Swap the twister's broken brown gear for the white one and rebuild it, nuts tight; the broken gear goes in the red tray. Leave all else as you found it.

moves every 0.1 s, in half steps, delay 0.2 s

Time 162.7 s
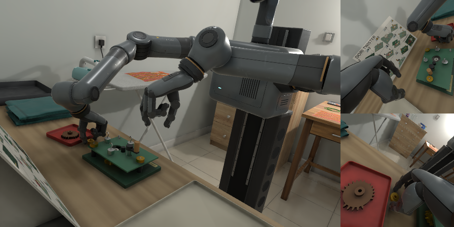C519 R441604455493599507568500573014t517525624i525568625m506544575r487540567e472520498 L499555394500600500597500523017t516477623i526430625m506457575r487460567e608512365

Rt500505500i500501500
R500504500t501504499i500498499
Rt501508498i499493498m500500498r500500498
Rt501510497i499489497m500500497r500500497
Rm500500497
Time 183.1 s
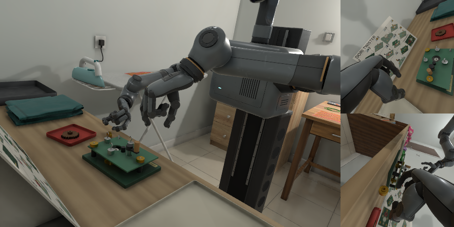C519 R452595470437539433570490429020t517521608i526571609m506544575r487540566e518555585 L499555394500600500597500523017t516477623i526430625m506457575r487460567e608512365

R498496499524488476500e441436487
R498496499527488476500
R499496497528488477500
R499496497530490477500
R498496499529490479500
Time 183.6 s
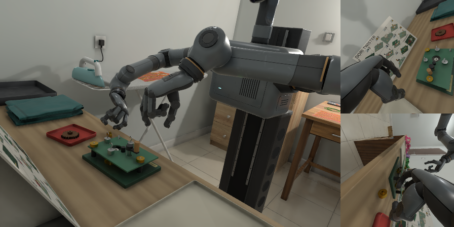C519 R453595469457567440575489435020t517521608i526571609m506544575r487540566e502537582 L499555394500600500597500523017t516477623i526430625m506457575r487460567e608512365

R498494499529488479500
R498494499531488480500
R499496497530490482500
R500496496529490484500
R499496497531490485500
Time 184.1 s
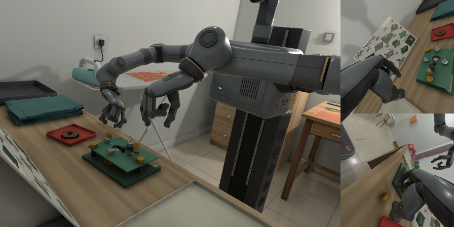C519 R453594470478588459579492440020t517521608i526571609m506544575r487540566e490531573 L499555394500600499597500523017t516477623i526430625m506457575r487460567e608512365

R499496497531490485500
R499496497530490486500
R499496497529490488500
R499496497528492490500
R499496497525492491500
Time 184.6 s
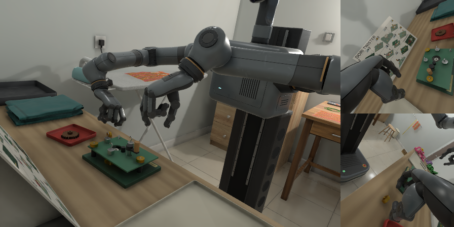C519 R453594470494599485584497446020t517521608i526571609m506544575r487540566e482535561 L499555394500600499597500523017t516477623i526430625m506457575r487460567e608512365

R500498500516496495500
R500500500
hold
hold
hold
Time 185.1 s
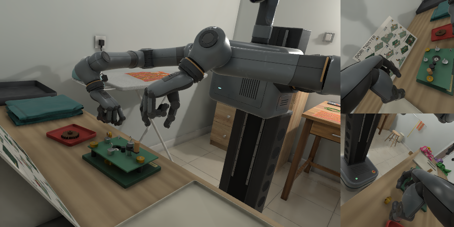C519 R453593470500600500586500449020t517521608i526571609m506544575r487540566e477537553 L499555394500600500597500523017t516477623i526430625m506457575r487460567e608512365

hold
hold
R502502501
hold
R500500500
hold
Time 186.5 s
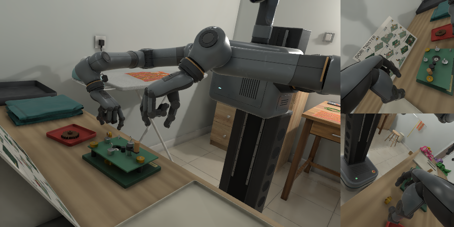C519 R453594470500600499586500449044t516506622i528591624m506544575r487540566e478537553 L499555394500600500597500523017t516477623i526430625m506457575r487460567e608512365

Rt500497499
hold
hold
hold
hold
Rt500502501i500502500
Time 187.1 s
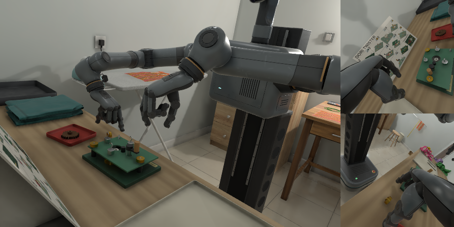C519 R453594470500600499586500449068t517487622i529601625m506544575r487540566e478537553 L499555394500600500597500523017t516477623i526430625m506457575r487460567e608512365

R502500496t500513502i499496500
R503500495500498500500t500518502i499490500
R504502493i499488500
R504502493t500510500i499490500
R504500493t500510500i499489500
R503500495t500513500i499489500
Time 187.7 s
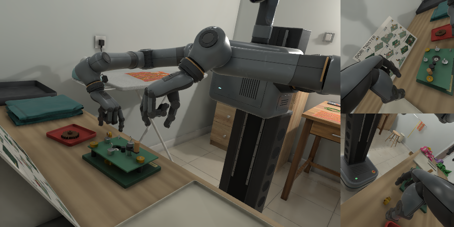C519 R454594469500600499586500450044t517505624i527589625m506544575r487540566e477538552 L499555394500600500597500523017t516477623i526430625m506457575r487460567e608512365

R503502495t500511500i499490500
R504502493t500503500
R504500493t500500499i500496499m500500499
R506500494t500497500i500497500m500500501
R506500494t500503500i500497500
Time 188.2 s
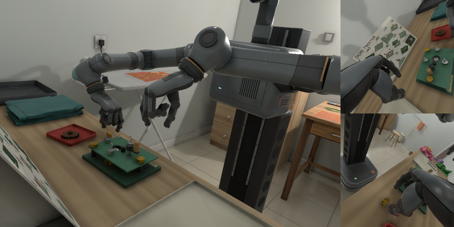C519 R455594467500600499586500450026t517517624i526576625m506544575r487540566e477539551 L499555394500600500597500523017t516477623i526430625m506457575r487460567e608512365

R503502495t500504500m500500501
R503502495i500496499m500500499
R504502493i500499500m500501500
R504500493
R503502495
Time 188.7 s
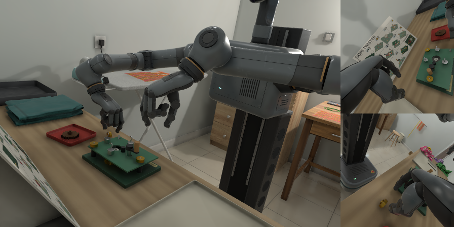C519 R456595465500600499586500449021t517520624i526571625m506544575r487540566e477540550 L499555394500600500597500523017t516477623i526430625m506457575r487460567e608512365

R502506496
R501512498m500499500
R502516501e498496499
R501518503
R501516503
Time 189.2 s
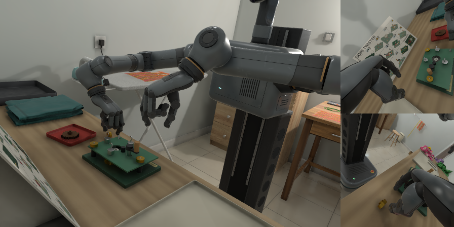C519 R456597464500600499586500449021t517520624i526572625m506544575r487540566e477540549 L499555394500600500597500523017t516477623i526430625m506457575r487460567e608512365

R502514501
R502510501
R502506501
R504504505
R508502506
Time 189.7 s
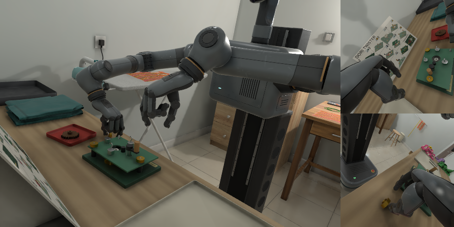C519 R457601465500600499586500449021t517520624i526572625m506543575r487540566e477541549 L499555394500600500597500523017t516477623i526430625m506457575r487460567e608512365

R507500508
R507498508
R507498508
R508500506
R506500506
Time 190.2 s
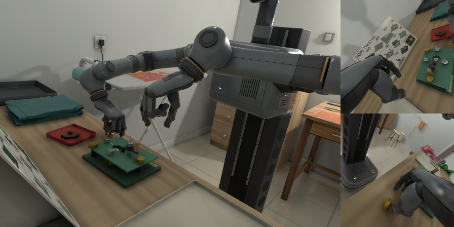C519 R458601467500600499586500450021t517520624i526572625m506543575r487540566e478540551 L499555394500600500597500523017t516477623i526430625m506457575r487460567e608512365

R504498505
R503492504
R501486503
R499484506497500501500
R494488511495500502500
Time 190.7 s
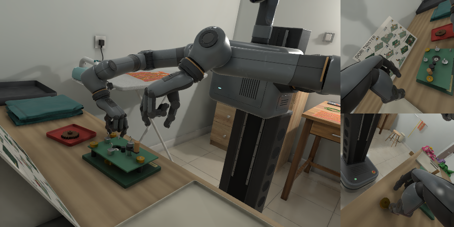C519 R460600468500600499586500449021t517520624i526572625m506543575r487540566e478539553 L499555394500600500597500523017t516477623i526430625m506457575r487460567e608512365

R491492518492500502500
R489496521489500503500
R490500519492500502500
R492504519493500501500
R494504511495500502500
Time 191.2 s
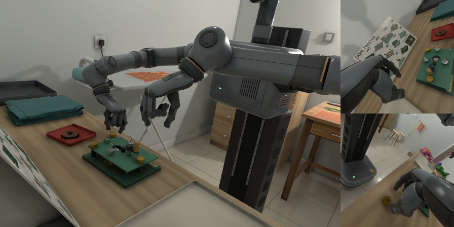C519 R457597472497600492586498450021t517520624i526572625m506543575r487540566e480536559 L499555394500600500597500523017t516477623i526430625m506457575r487460567e608512365

hold
hold
hold
R501502498t500502500i500498500
R502508501t500506499i499494499m500500498r500500499
R502510501t500501500i500498500m500501500r500500501
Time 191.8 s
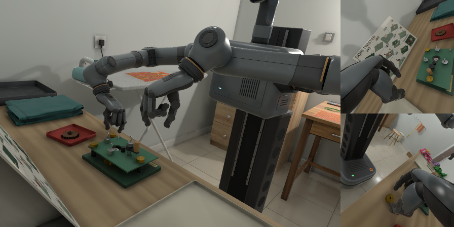C519 R456598473496599490586498450021t517520624i526572625m506543575r487540566e481536560 L499555394500600500597500523017t516477623i526430625m506457575r487460567e608512365

R500512500t500501500
R500512500m500500501r500500501
R500510500i500501500
R500510500
R500510500
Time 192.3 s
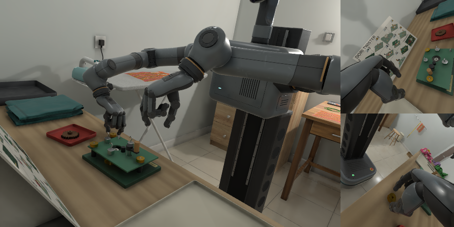C519 R457601473497599490586498450017t517523623i526570625m506544575r487540567e481537560 L499555394500600500597500523017t516477623i526430625m506457575r487460567e608512365

R502512501
R502512501
R500510500
R500500500t500499500
hold
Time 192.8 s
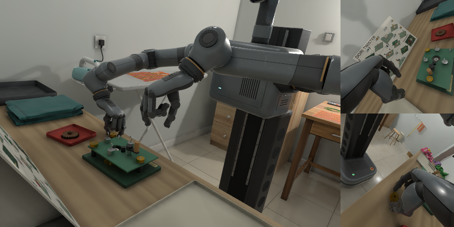C519 R457603473496599490586498450017t517523623i526570625m506544575r487540567e481538560 L499555394500600500597500523017t516477623i526430625m506457575r487460567e608512365

hold
hold
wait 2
Rt500504500i499495500
R500502500
Rt500504500i499495500
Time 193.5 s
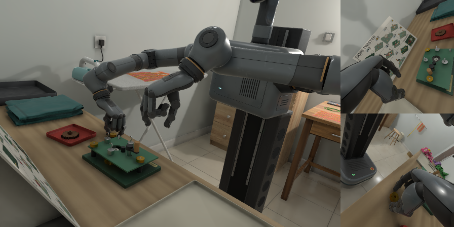C519 R457603474496599490586498450017t517523623i526570625m506544575r487540567e481538560 L499555394500600500597500523017t516477623i526430625m506457575r487460567e608512365

Rt500504500i499495500
Ri499494500
Rt500499500i500496499
Rt501503499i500495498m500500499r500500499
Rt501507498i499492497m500500497r500500497
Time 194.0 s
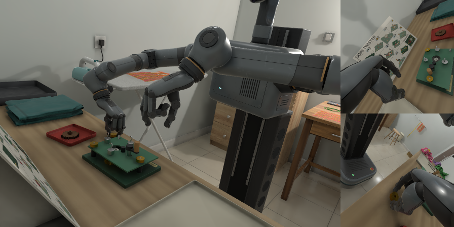C519 R457603473497599490586498450011t517527624i525565626m506544575r487540567e481538560 L499555394500600500597500523017t516477623i526430625m506457575r487460567e608512365

Rt501511498i499490497
Rt501511498m500500497r500500497
Rm500500497r500500497
Rm500500497r500500497
Rm500500497r500500497
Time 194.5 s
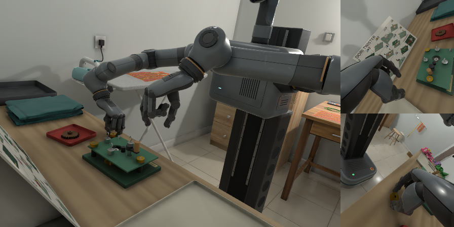C519 R457603474496599490586498450009t516527623i525563625m506544572r487540563e481538560 L499555394500600500597500523017t516477623i526430625m506457575r487460567e608512365

R500498500
R500492500m500500497r500500497
R501484498
R501480498m500500497r500501498
R500488500
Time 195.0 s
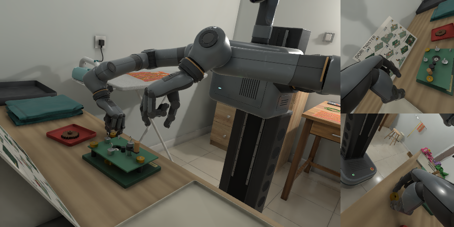C519 R457602474497599490586498450009t516528623i525563625m506544567r487540559e481538560 L499555394500600500597500523017t516477623i526430625m506457575r487460567e608512365

R500496500
Rt503510498m500501498r500501499
hold
R500496500
R500486500
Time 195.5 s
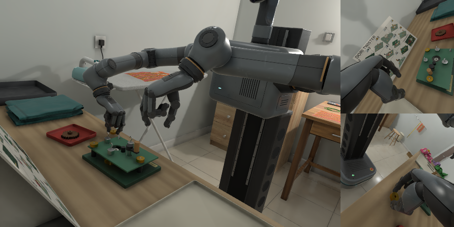C519 R457600473496599490586498450009t516528623i525563625m506544565r487541558e481537560 L499555394500600500597500523017t516477623i526430625m506457575r487460567e608512365

R502470496
R509450480
R515432458
R519420447501500498500
R523418440
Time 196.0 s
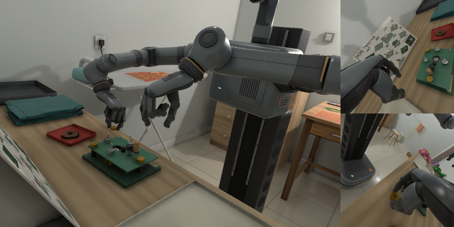C519 R457594471496599490586498450010t517528623i525563625m506545563r487542557e481535560 L499555394500600500597500523017t516477623i526430625m506457575r487460567e608512365

R528434426
R531462417e475510437
R528504422e482520441
R519542438e491530452
R512554464e499528472
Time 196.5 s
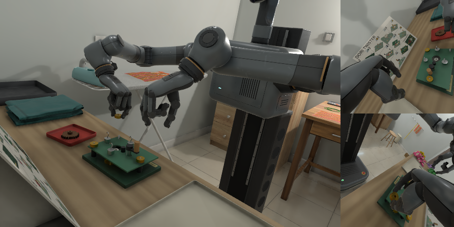C519 R464576453497599490586497450010t517528623i525563625m506545563r487542557e475535547 L499555394500600499597500523017t516477623i526430625m506457575r487460567e608512365

R505548487
R501528498
hold
hold
hold
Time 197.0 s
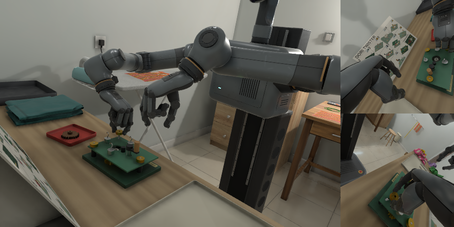C519 R467587443497599490586497450010t517528623i525563625m506545563r487542557e474541540 L499555394500600500597500523017t516477623i526430625m506457575r487460567e608512365

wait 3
R501500503
R501502507
R499502511
R499500511
R498502508
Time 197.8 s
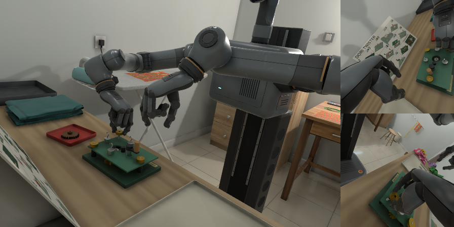C519 R467587444497599490586497449010t517528623i525563625m506545563r487542557e474541541 L499555394500600500597500523017t516477623i526430625m506457575r487460567e608512365

R498506504
R499510502
R502510501
R502510501
R500510500
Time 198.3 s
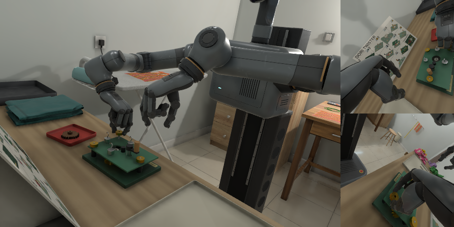C519 R467588446497599490586497449010t517528623i525563625m506545563r487542557e475541542 L499555394500600500597500523017t516477623i526430625m506457575r487460567e608512365

R500508500
hold
hold
Rt501507498i500493498r500501500
R499498497t500502499i500498499
R487498486t500499500i500501500r500499500
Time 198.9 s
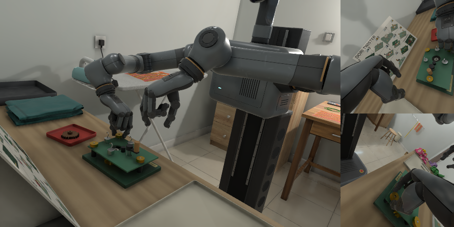C519 R467590446497599490586497449010t517528623i525563625m506545563r487542557e475542542 L499555394500600500597500523017t516477623i526430625m506457575r487460567e608512365

R481498476t500499500i500501500r500499500
R503500470t500497501i500501500
R533500477t500497500
R540500523i500503500m500499504r500499504
R524498569m500500506r500499505
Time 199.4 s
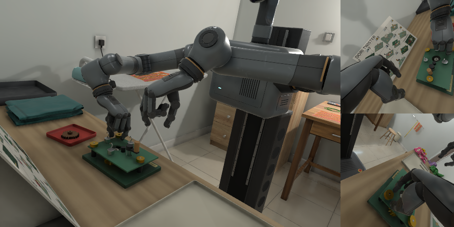C519 R467590441498599490586497449013t516526624i525566625m506545563r487541557e474543538 L499555394500600500597500523017t516477623i526430625m506457575r487460567e608512365

R488500569t506503500m500500506r500499505e509474555
R455500533t507507500m500500503e498486508
R448498470t502502500m500499503r500500503
R471500426502500501500m500499504r500500503
R509498428t499500500
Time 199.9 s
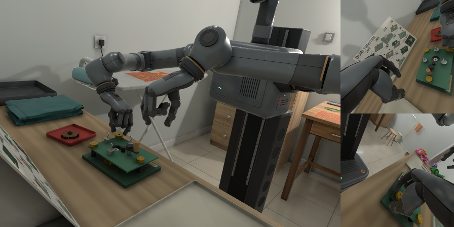C519 R464590451497599490586497449016t517524623i525569625m506544570r487540562e476540547 L499555395500600499597500523017t516477623i526430625m506457575r487460567e608512365

R546502468i499492499 L498502495
R551500532i500498499r500500501
R529498579m500500501r500500501 L502496508
R487500570t505502500i500501500r500500501
R455498530t507507500
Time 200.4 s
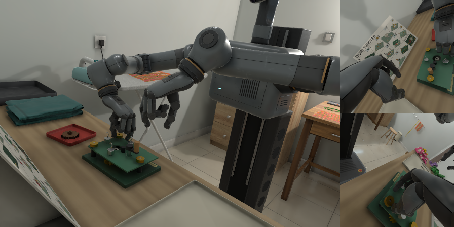C519 R469590444496599490586499450020t510518623i525568625m506543574r487540566e474543540 L499555393500600500597500523017t516477623i526430625m506457575r487460567e608512365

R449500468t502502500
R472502424
R511500429e488508446 L498502495
R548502469t499500500i499492499 L498502495
R551498532i500498500 L501498503
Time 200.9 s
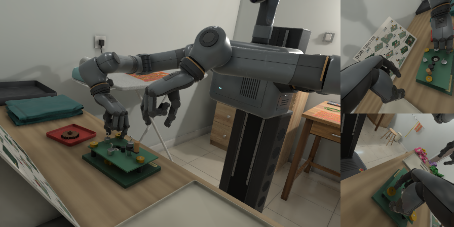C519 R463590442497599490586498450017t517524624i526572625m506543574r487540566e474543539 L499555394500600499597500523017t516477623i526430625m506457575r487460567e608512365

R527498578
R487500570t506502500
R454500532t508507500 L500498504
R449500468t502502500 L499502497
R473502422
